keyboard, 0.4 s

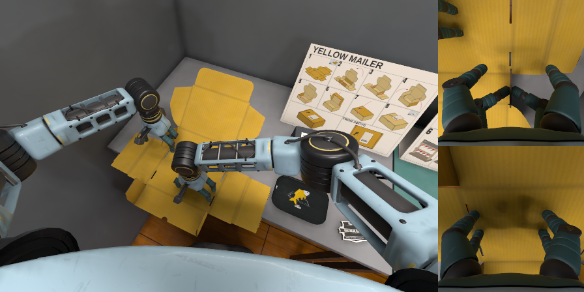R -79 654 227, 0 100 1, -91 0 42, 100, tips 19 -58 131, 19 58 131, -19 58 131, -19 -58 131. L -196 590 374, 1 100 0, -92 1 40, 93, tips 18 63 131, 19 -46 131, -19 -7 122, -19 7 121. Base. Head 6 59. Camera 1469, 0 86 51, 100 0 0

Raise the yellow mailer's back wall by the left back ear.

R> x2 L> a4 f20 s33 x1
